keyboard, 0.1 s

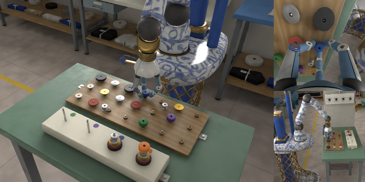R 45 584 741, 0 100 0, 79 0 62, 26, tips 0 -21 147, 18 11 147, -18 11 146. Base. Camera 1498, 1 62 79, 100 -2 0

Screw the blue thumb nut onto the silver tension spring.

> r7 x15
